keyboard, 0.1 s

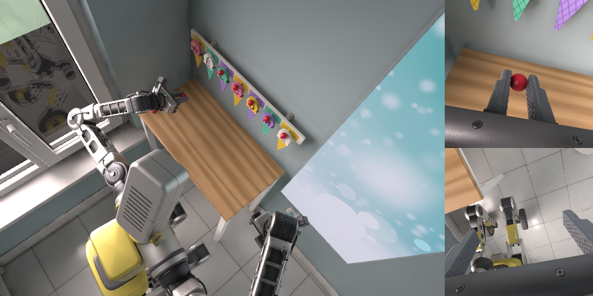R 198 891 121, 0 100 0, 54 0 -84, 110. L -84 986 693, 65 52 55, 65 0 -76, 21. Base. Camera 1178, 7 90 43, 100 -8 0

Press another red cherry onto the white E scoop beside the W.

L> d9 r16 w11 i4 l4 x21
